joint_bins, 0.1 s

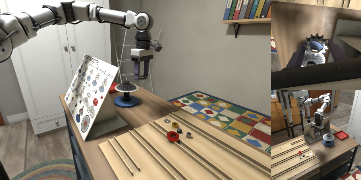R joints -42 111 95 102 70 80 -164, 734 -83 202, 0 -1 -100, -96 -29 0, 60. Torso joints 685. Base. Camera 345 -548 377, 56 74 -38, 80 -60 3

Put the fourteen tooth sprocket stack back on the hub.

119 129 128 128 128 129 132 116 128 128 128 128
